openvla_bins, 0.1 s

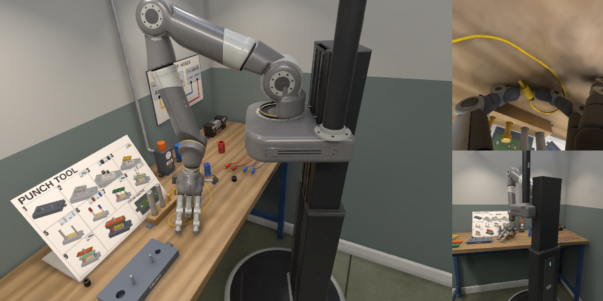R -147 226 1008, -13 87 47, 9 49 -87, 26, tips 0 -26 157, 30 125 157, 0 24 160, -30 123 158. Base. Camera 693, -6 -87 -50

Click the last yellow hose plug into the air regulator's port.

128 128 128 128 128 128 44 128 128 128 128 128 128 128 128 128 128 128 128 128 128 128
